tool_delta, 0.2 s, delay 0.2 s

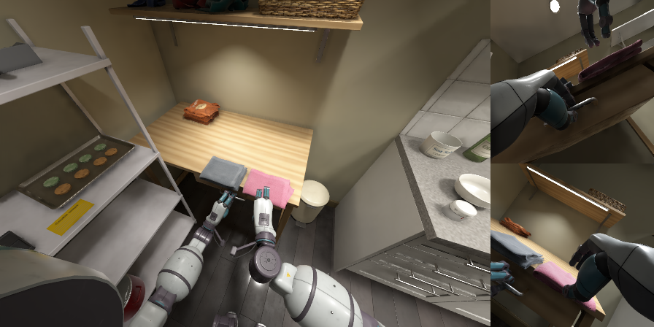R 66 619 342, 9 68 73, 9 -74 67, 50, tips 22 23 153, 30 94 155, 6 94 155. L -66 767 453, 52 17 84, -10 98 -14, 1, tips 22 -48 151, 29 -70 153, 6 -68 151. Base. Head 12 48. Camera 1506, 0 74 67, 100 0 0

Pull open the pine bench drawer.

R500499499500500500499t500500500i501499500m500500500 L505502471500500500499t503478491i500515494m500502499 B500500500
